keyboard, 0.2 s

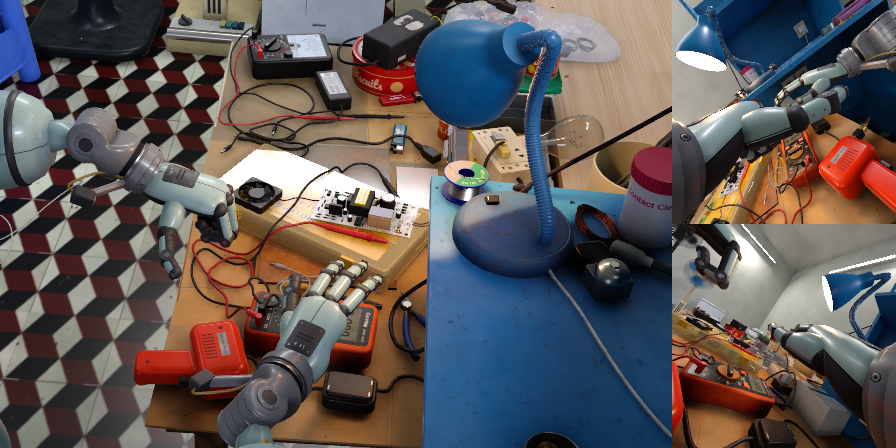R 45 927 952, 31 70 64, 35 -71 61, 27, tips 69 88 87, 31 125 112, 6 134 118, -20 126 114. L -93 890 1038, 34 94 -7, -93 35 15, 0, tips 113 -35 63, 21 -42 63, 6 -41 64, -10 -38 59. Camera 1029, 4 62 78, 100 -6 0

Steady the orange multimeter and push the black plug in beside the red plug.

L> a4 r3 z7 thumb -26 18 36 index 0 -9 41 middle -1 -22 48 ring 0 -2 6
